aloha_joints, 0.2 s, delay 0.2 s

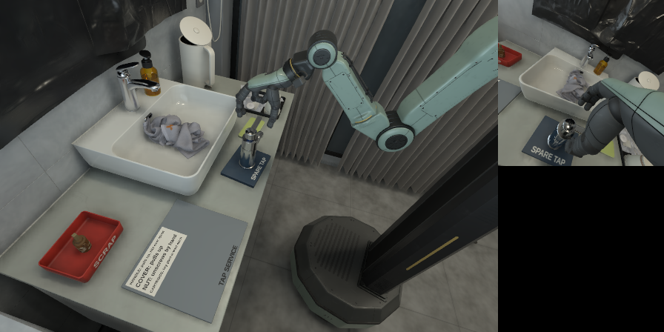R joints -23 13 120 -6 -94 20, 576 213 224, 1 14 -99, 100 5 2, 79, tips 19 6 149, 31 105 150, 8 104 150, -13 48 79. Torso joints 718. Base. Camera 319 791 684, 27 -62 -74, -86 -50 10
[-0.397, 0.221, 2.095, -0.106, -1.647, 0.346, 0.69, 0.019, 0.006, 0.149, 0.031, 0.105, 0.150, 0.008, 0.104, 0.150, -0.013, 0.048, 0.079, 0.718, 0.000, 0.000, 0.000]

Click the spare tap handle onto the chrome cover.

[-0.237, 0.153, 2.202, 0.164, -1.607, 0.477, 0.74, 0.019, 0.004, 0.149, 0.031, 0.109, 0.150, 0.008, 0.108, 0.150, -0.013, 0.049, 0.079, 0.718, 0.000, 0.000, 0.000]
